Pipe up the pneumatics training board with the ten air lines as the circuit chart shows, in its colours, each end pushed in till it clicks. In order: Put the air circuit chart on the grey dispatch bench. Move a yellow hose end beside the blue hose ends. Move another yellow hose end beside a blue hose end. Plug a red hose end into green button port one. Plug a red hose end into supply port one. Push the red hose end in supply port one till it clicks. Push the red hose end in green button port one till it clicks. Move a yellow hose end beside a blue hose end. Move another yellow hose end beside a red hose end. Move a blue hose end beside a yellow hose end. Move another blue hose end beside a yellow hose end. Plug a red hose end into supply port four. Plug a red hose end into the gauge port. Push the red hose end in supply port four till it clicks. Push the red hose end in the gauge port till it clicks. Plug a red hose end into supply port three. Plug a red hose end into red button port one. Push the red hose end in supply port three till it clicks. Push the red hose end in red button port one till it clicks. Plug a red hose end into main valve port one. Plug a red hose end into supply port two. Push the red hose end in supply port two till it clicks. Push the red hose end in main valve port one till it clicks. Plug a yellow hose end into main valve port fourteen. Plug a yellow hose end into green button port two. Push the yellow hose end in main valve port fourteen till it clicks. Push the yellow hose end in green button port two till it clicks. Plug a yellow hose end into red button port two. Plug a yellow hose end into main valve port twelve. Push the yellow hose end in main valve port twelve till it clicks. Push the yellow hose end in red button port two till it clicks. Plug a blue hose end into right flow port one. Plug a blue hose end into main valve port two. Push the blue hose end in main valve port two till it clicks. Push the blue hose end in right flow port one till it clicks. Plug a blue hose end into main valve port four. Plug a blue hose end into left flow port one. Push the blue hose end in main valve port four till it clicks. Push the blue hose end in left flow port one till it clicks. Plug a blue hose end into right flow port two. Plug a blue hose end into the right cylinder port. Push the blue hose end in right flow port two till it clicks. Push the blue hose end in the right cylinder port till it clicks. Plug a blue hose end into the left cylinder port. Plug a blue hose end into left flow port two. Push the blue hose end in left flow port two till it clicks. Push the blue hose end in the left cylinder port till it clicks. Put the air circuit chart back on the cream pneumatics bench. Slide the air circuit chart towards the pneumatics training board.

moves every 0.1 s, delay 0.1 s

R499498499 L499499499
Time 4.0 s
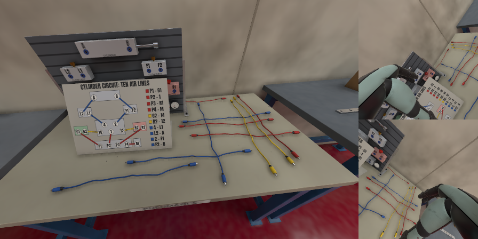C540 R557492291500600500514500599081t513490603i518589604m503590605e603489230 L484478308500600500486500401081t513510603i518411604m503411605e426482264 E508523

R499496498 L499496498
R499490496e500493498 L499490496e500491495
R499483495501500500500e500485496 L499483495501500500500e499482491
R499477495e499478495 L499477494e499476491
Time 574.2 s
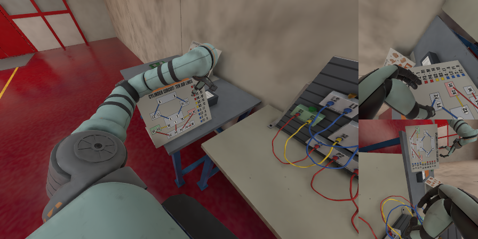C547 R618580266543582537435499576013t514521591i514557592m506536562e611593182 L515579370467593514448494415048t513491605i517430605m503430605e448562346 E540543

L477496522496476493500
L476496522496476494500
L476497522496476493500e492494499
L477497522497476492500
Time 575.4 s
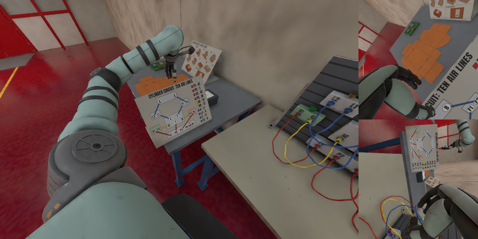C547 R618579266543582537435499576013t514521591i514557592m506536562e612592182 L487577397506599484546483413049t513491605i517430605m503430605e435550343 E540543

hold
L499498499
hold
hold
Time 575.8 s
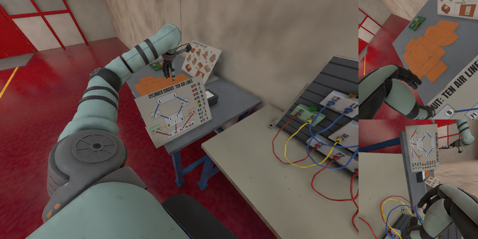C547 R618579266543582537435499576013t514521591i514557592m506536562e612592182 L485577399509598485552482416048t513491605i517430605m503430605e435550343 E540543

L500501498501501500500t500496500i500504500m500505500
L500505498i500505500
L501509498500502500500t500495500i500505500m500505500
L502512497500503500500t500496500i500505500m500504500
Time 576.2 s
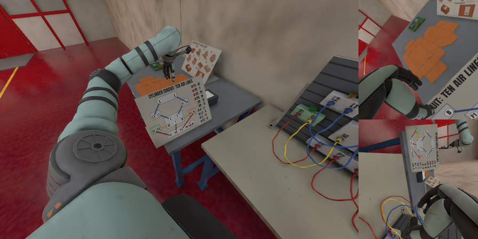C547 R618579266543582537435499576013t514521591i514557592m506536562e612592182 L486579399509599485550483415041t513488605i517434605m504435605e434552343 E540543

L502514496500503500500i500502500m500502500
L501515497500502500500t501486498i500509499m500505499
L501514497t500498500i500502500m500501500
L501512497i500499500
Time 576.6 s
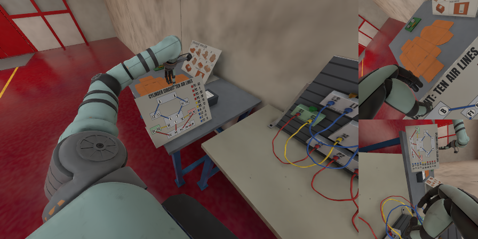C547 R618579266543582537435499576013t514521591i514557592m506536562e612592182 L487586398508599485548483414026t513479604i517441605m504439605e433555343 E540543

L500510497i500497500
L500510497
L500507497
L500503498
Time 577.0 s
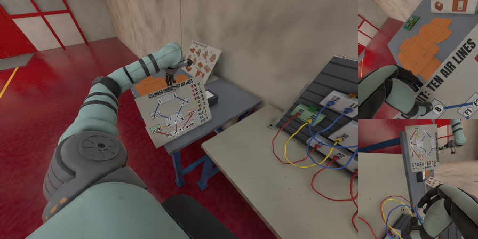C547 R618579266543582537435499576013t514521591i514557592m506536562e612592182 L487591397508599485548483414033t513483605i517438605m504438605e433557342 E540543

hold
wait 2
Lt500494500i500504500m500505500
hold
Lt500494500i500504500m500505500
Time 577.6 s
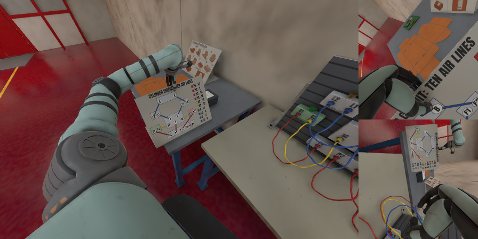C547 R618579266543582537435499576013t514521591i514557592m506536562e612592182 L487592397508599485548483414029t513481605i517440605m504440605e433557342 E540543

Lt500495500i500504500m500505500
Lt500495500i500504500m500505500
Lt500496500i500504500m500505500
Lt500495500i500504500m500505500
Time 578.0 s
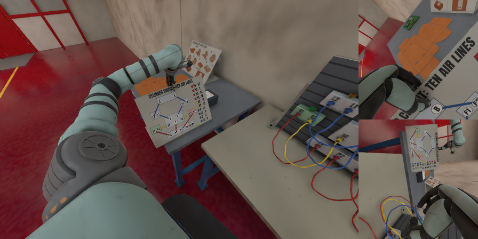C547 R618579266543582537435499576013t514521591i514557592m506536562e612592182 L487592397508599485548483414017t513475605i517445605m504446605e433557342 E540543

Lt500495500i500504500m500505500
Lt500495500i500504500m500506500
Lt500498500i500505500m500506500
Lt500500499i500505500m500506499
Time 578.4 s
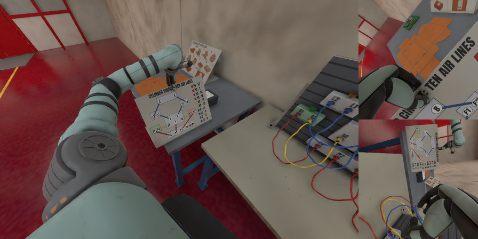C547 R618579266543582537435499576013t514521591i514557592m506536562e612592182 L487592397508599485548483414007t513471605i517449605m504453606e433557342 E540543

Li500505500
Li500505500m500503500
Li500505500m499500500
Lt500493498i500503498m500502499
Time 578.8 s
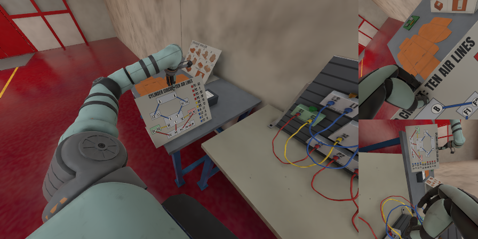C547 R618579266543582537435499576013t514521591i514557592m506536562e612592182 L487592397508599485548483414003t513472604i517455606m504457605e433558342 E540543

Lt501485495i500507496m500504497
Lt502479492i499510494m501506496
L500498498t502482493
L501496496m501507496
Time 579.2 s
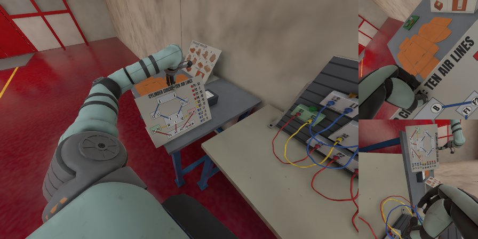C547 R618579266543582537435499576013t514521591i514557592m506536562e612592182 L487592397508599485548483414000t513468603i517457604m503457605e433558342 E540543

L503493492i500511495
L504490489
L506488487500501500500
L507487485
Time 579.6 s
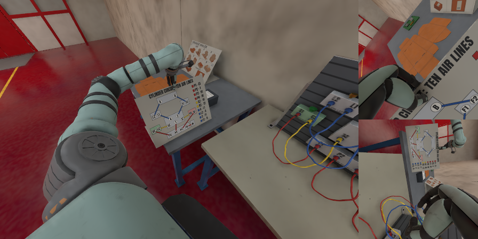C547 R618579266543582537435500576013t514521591i514557592m506536562e612592181 L489589393508599485547483414000t513467604i519457604m504457605e432555342 E540543

L508485484
L508484484
L507484484
L508483483
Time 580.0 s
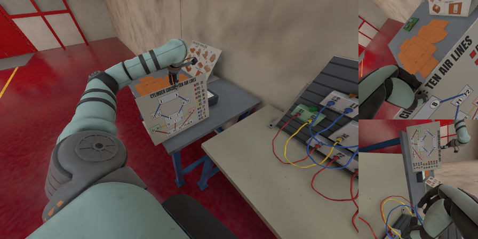C547 R618579266543582537436500576013t514521591i514557592m506536562e612592181 L492585388508599485547483413000t514468604i519457604m504458604e432552342 E540543

L509481482
L509480482500500499500
L510481481500501499500e503483500
L512482480500504500500e505479500
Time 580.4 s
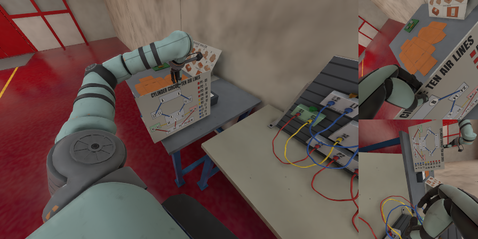C547 R618579266543582537436500576013t514521591i514557592m506536562e612592181 L496577379509599486546483413000t514468604i519457604m504458604e434544342 E540543

L515484479499508500500
L520488478499514500500
L525493477500519500500
L529495476500523500500
